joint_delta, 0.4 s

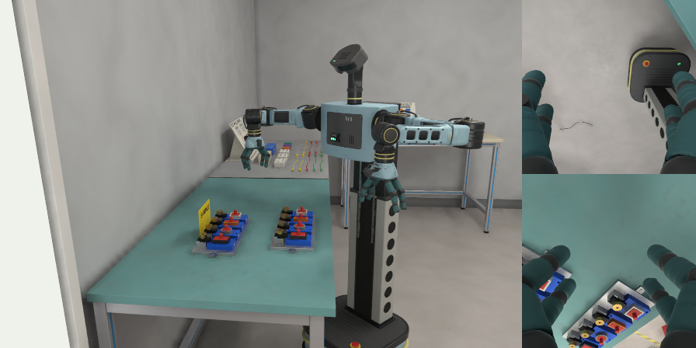R joints 74 78 -68 127 92 -97 -124, 374 -288 201, 0 1 -100, -99 12 0, 69, tips 19 -43 131, 19 43 131, -19 43 131, -19 -43 131. L joints 88 92 -83 119 -88 94 -63, 372 399 199, 0 0 -100, 0 -100 0, 112, tips 19 66 131, 19 -66 131, -19 -66 131, -19 66 131. Torso joints 766. Base. Camera 1412 1162 621, -57 -78 -25, -80 60 -3

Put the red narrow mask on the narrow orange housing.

R474639511425510529456501t500500500i500500500m500500500r500500500 L500499500499499500500500 B500500500
